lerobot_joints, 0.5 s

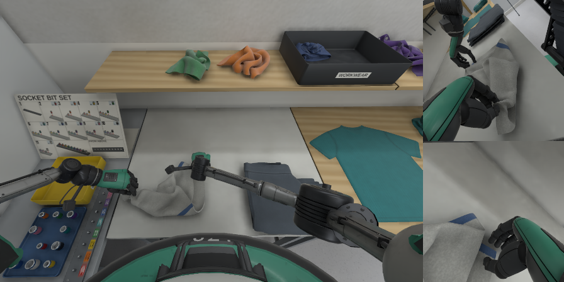R joints 34 7 -76 68 0 -57 73, 442 60 824, -1 1 -100, 100 8 -1, 27, tips 15 26 124, 21 68 125, 4 68 125, -12 69 122, -28 72 109. L joints 23 67 -64 82 123 -46 -101, 328 321 848, 0 -5 -100, -18 98 -5, 0, tips 17 -48 121, 21 -62 127, 5 -50 123, -13 -55 122, -27 -56 109. Torso joints 448. Base. Head 0 52. Camera 76 0 1500, 62 0 -79, 0 -100 0
{"right_j1.pos": 33.9, "right_j2.pos": 7.0, "right_j3.pos": -76.1, "right_j4.pos": 67.9, "right_j5.pos": -0.2, "right_j6.pos": -57.4, "right_j7.pos": 72.8, "right_grip.pos": 28, "right_thumb_x.pos": 15.0, "right_thumb_y.pos": 26.3, "right_thumb_z.pos": 124.1, "right_index_x.pos": 21.4, "right_index_y.pos": 68.0, "right_index_z.pos": 125.4, "right_middle_x.pos": 3.9, "right_middle_y.pos": 67.8, "right_middle_z.pos": 125.3, "right_ring_x.pos": -12.4, "right_ring_y.pos": 68.8, "right_ring_z.pos": 121.8, "right_little_x.pos": -28.0, "right_little_y.pos": 71.5, "right_little_z.pos": 108.8, "left_j1.pos": 23.4, "left_j2.pos": 67.0, "left_j3.pos": -63.7, "left_j4.pos": 82.1, "left_j5.pos": 123.4, "left_j6.pos": -45.6, "left_j7.pos": -100.7, "left_grip.pos": 0, "left_thumb_x.pos": 16.6, "left_thumb_y.pos": -47.7, "left_thumb_z.pos": 121.1, "left_index_x.pos": 21.4, "left_index_y.pos": -62.2, "left_index_z.pos": 127.1, "left_middle_x.pos": 4.7, "left_middle_y.pos": -50.1, "left_middle_z.pos": 122.6, "left_ring_x.pos": -12.6, "left_ring_y.pos": -54.5, "left_ring_z.pos": 121.6, "left_little_x.pos": -27.2, "left_little_y.pos": -55.9, "left_little_z.pos": 109.4, "t1.pos": 447.7, "forward.pos": 0.0, "left.pos": 0.0, "turn_left.pos": 0.0, "pan.pos": -0.1, "tilt.pos": 51.9}

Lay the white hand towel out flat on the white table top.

{"right_j1.pos": 33.6, "right_j2.pos": 6.8, "right_j3.pos": -76.2, "right_j4.pos": 67.2, "right_j5.pos": -0.5, "right_j6.pos": -57.0, "right_j7.pos": 73.0, "right_grip.pos": 29, "right_thumb_x.pos": 15.2, "right_thumb_y.pos": 25.7, "right_thumb_z.pos": 124.1, "right_index_x.pos": 20.8, "right_index_y.pos": 68.9, "right_index_z.pos": 125.4, "right_middle_x.pos": 3.7, "right_middle_y.pos": 67.3, "right_middle_z.pos": 125.3, "right_ring_x.pos": -12.5, "right_ring_y.pos": 68.8, "right_ring_z.pos": 121.8, "right_little_x.pos": -27.9, "right_little_y.pos": 71.4, "right_little_z.pos": 108.8, "left_j1.pos": 23.3, "left_j2.pos": 66.8, "left_j3.pos": -63.6, "left_j4.pos": 81.7, "left_j5.pos": 123.4, "left_j6.pos": -45.7, "left_j7.pos": -101.0, "left_grip.pos": 28, "left_thumb_x.pos": 14.7, "left_thumb_y.pos": -26.8, "left_thumb_z.pos": 124.3, "left_index_x.pos": 21.1, "left_index_y.pos": -67.5, "left_index_z.pos": 125.2, "left_middle_x.pos": 3.5, "left_middle_y.pos": -67.4, "left_middle_z.pos": 125.4, "left_ring_x.pos": -12.1, "left_ring_y.pos": -67.1, "left_ring_z.pos": 121.6, "left_little_x.pos": -28.0, "left_little_y.pos": -69.4, "left_little_z.pos": 109.4, "t1.pos": 447.7, "forward.pos": 0.1, "left.pos": 0.2, "turn_left.pos": 0.0, "pan.pos": -0.1, "tilt.pos": 51.9}
